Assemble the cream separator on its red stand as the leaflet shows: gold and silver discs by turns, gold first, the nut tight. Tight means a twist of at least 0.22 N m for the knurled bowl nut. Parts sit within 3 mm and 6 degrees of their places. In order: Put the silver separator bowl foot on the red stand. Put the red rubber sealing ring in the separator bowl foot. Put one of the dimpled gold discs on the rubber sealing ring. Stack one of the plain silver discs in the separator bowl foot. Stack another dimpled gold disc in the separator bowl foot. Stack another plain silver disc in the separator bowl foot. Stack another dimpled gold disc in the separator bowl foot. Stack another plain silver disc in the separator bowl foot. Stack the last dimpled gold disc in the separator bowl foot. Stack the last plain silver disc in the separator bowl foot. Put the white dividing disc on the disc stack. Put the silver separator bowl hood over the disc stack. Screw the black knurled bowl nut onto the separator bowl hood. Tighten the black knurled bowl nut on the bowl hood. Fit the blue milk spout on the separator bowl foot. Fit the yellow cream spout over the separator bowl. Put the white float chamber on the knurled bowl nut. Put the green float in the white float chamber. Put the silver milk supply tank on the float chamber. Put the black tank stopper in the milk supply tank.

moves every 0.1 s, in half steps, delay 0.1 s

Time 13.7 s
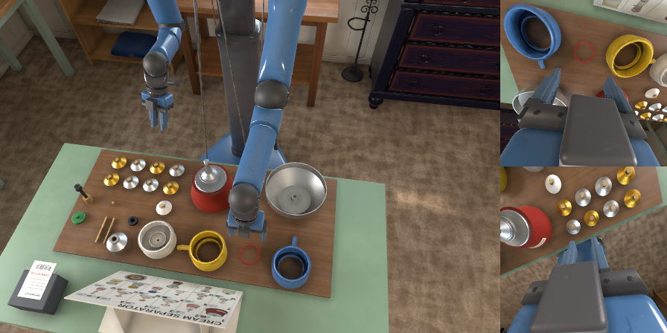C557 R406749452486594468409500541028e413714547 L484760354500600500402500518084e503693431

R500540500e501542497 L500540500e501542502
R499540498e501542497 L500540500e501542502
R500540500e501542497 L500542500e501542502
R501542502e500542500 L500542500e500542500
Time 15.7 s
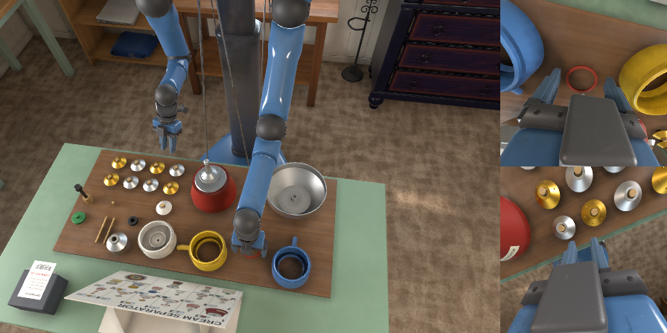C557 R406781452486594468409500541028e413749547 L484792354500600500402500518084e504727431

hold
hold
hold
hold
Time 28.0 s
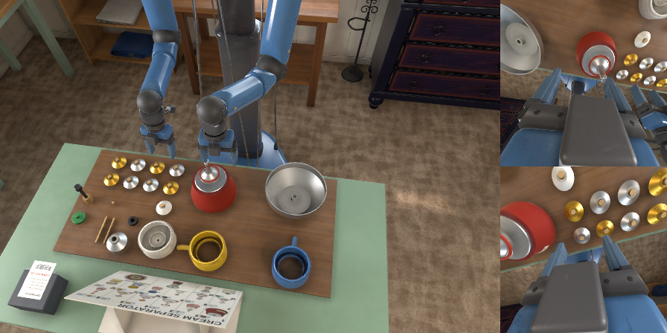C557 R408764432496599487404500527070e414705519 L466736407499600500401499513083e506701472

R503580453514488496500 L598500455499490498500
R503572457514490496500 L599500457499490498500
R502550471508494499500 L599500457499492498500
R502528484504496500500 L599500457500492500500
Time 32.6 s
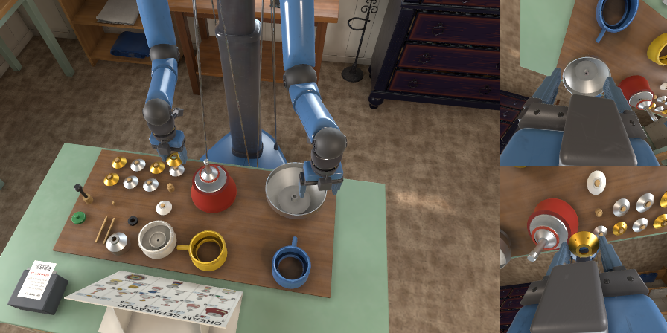C557 R426745417500600500402500518057e416703494 L535731375500600500400500493083e525694452

R587480488
R583508490
R565520493
R540518496
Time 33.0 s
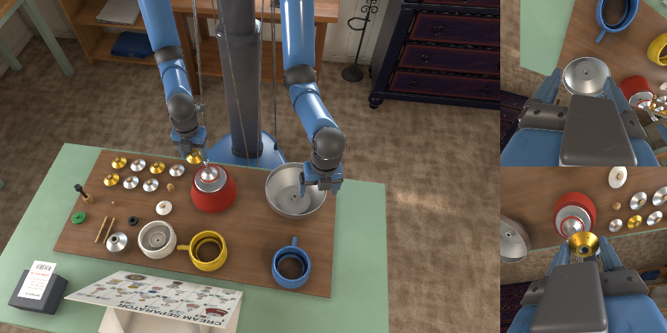C557 R444740414500600501402500518057e421701488 L535732375500600500400500493083e525694452

R519510498
R506504499
hold
hold
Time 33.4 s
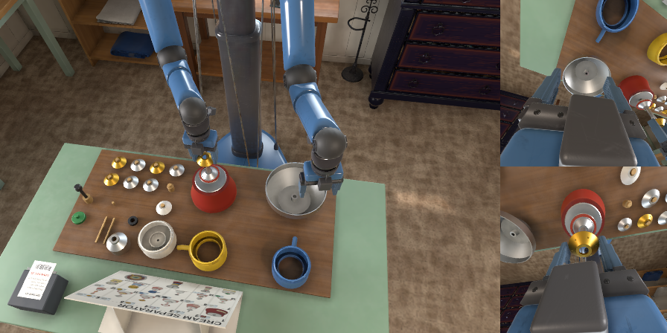C557 R450743414500600501402500518057e423701487 L535731375500600500400500493083e525694452

hold
R500516500
R500534500
R499548503
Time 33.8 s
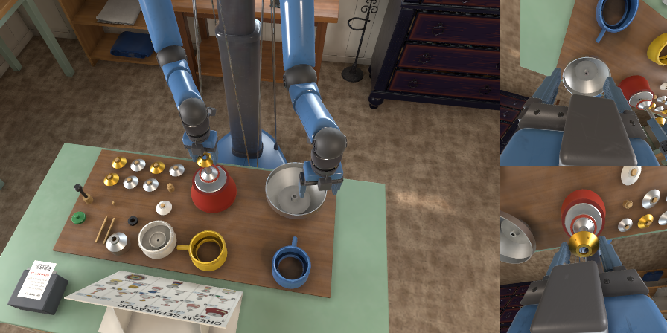C557 R450744414500600501402500518057e423701487 L535732375500600500400500493083e525694452

R498556501
R500560500
R500558500
R500542500
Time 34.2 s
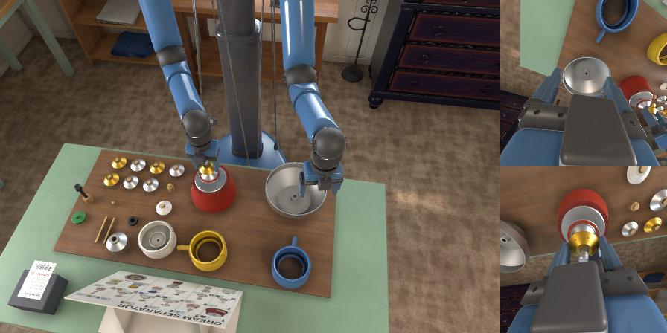C557 R450757414500600501402500518057e423701488 L535731375500600500400500493083e525694452

R500524500
R501510502
hold
hold
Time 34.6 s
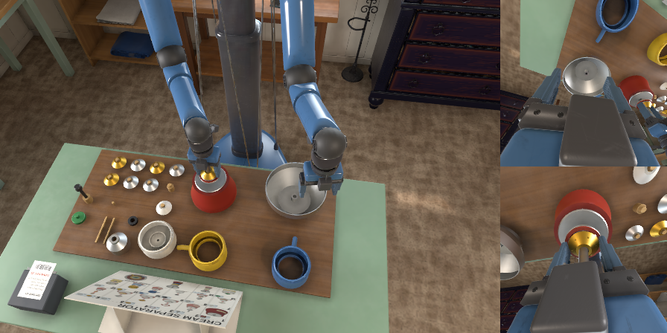C557 R450763414500600501402500518057e423701489 L535732375500600500400500493083e525694452

hold
R500500500500500500514
R500500500500500500513
hold
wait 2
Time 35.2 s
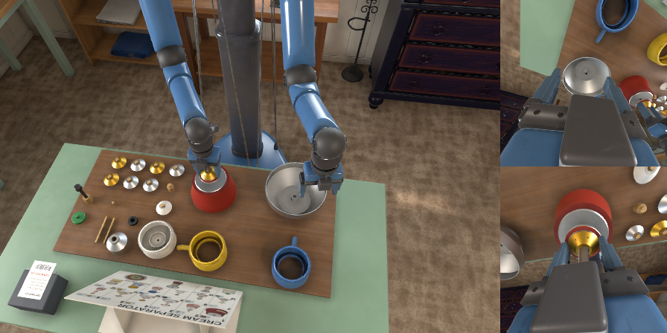C557 R450763414500600501402500518065e423701489 L535732375500600500400500493083e525694452

hold
R498496501
R499478503
R496460511
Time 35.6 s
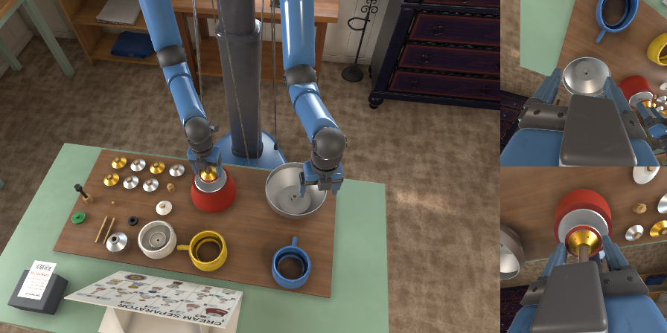C557 R450762414500600500402500518070e423701489 L535732375500600500400500493083e525694452

R486452537
R473454562
R455472572
R442500571
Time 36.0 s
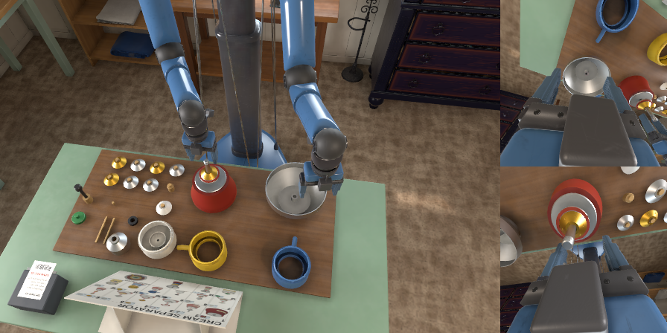C557 R446752423500600500402500517070e420703496 L535732375500600500400500493083e525694452

R433530558
R434554538
R437568525
R438574518
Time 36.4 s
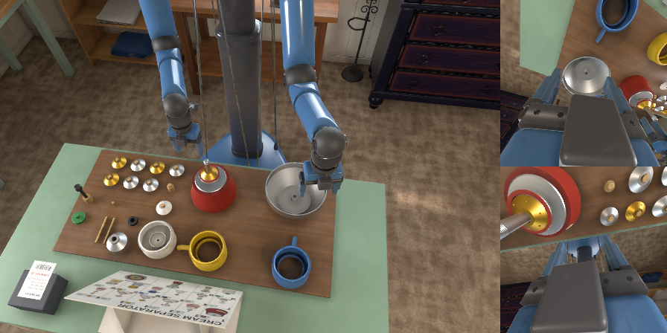C557 R431761434501600500402501518070e414705511 L535731375500600500400500493083e525694452

R441576515
R443576514
R448572512
R458564508
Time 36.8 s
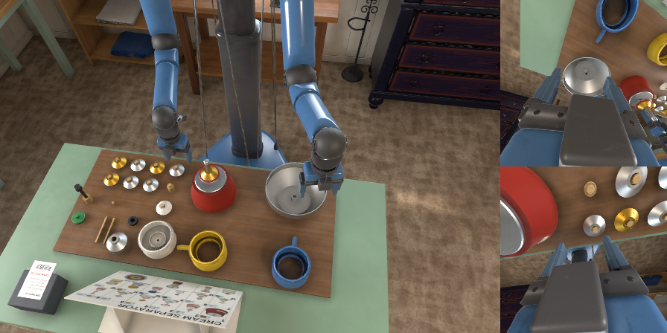C557 R418778437501600501402501518070e413705515 L535731375500600500400500493083e525694452

R471544504
R486524502
R496510500
hold
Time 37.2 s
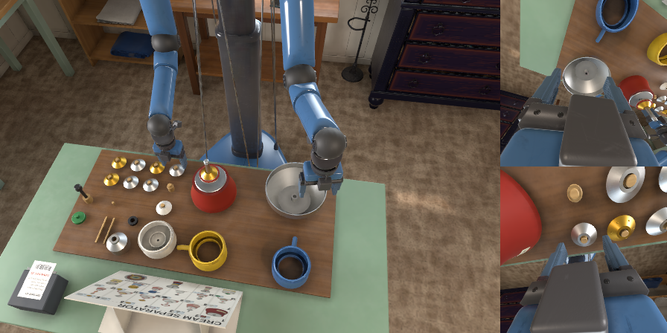C557 R413787438501600501402500518070e414705515 L535731375500600500400500493083e525694452

hold
hold
R500512500
R499528498
R499536498
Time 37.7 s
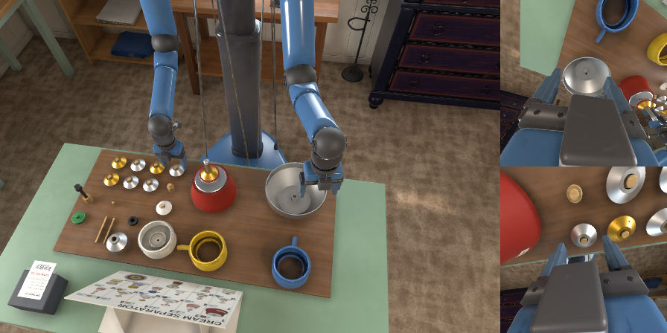C557 R413788438500600501402500518070e414705514 L535731375500600500400500493083e525694452

R498536501
R498526501
R500516500
hold
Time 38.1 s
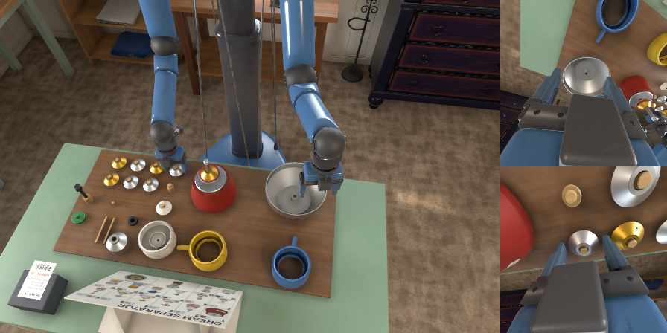C557 R413795438500600501402500518070e413705511 L535732375500600500400500493083e525694452

hold
hold
R500500500500500500460
R500500500500500500460
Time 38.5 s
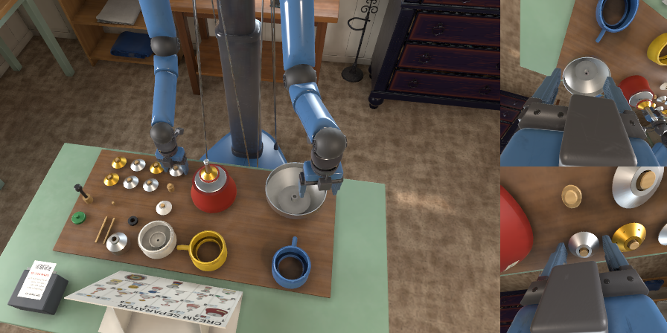C557 R413796438500600500402500518070e413705511 L535731375500600500400500493083e525694452

R500500500500500500460
R501500502500500500460
R501500502500500500490
R500500500500500500490
